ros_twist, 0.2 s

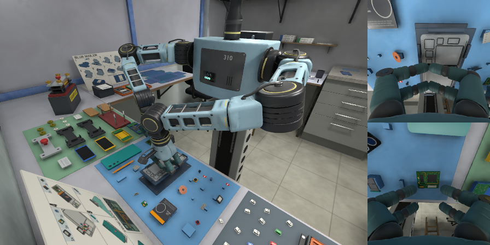R 327 -204 16, -14 0 -99, 6 -100 -1, 37, tips 19 -27 111, 19 26 111, -19 26 111, -19 -26 111. L 441 19 54, -14 0 -99, 0 -100 0, 0, tips 19 8 109, 19 -8 110, -19 -6 107, -19 6 107. Base. Camera 725 354 506, -64 -57 -52, -67 74 0

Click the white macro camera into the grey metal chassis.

right_twist: {linear: {x: 0.000, y: 0.000, z: 0.000}, angular: {x: 0.00, y: 0.00, z: 0.00}}
right_gripper: {position: 0.036}
right_thumb: {thumb_x: 0.000, thumb_y: 0.000, thumb_z: 0.000}
right_index: {index_x: 0.000, index_y: 0.000, index_z: 0.000}
right_middle: {middle_x: 0.000, middle_y: 0.000, middle_z: 0.000}
right_ring: {ring_x: 0.000, ring_y: 0.000, ring_z: 0.000}
left_twist: {linear: {x: 0.001, y: -0.002, z: -0.009}, angular: {x: 0.01, y: -0.07, z: 0.02}}
left_gripper: {position: 0.000}
left_thumb: {thumb_x: 0.000, thumb_y: 0.000, thumb_z: 0.000}
left_index: {index_x: 0.000, index_y: 0.000, index_z: 0.000}
left_middle: {middle_x: 0.000, middle_y: 0.000, middle_z: 0.000}
left_ring: {ring_x: 0.000, ring_y: 0.000, ring_z: 0.000}
cmd_vel: {linear: {x: 0.000, y: 0.000}, angular: {z: 0.00}}
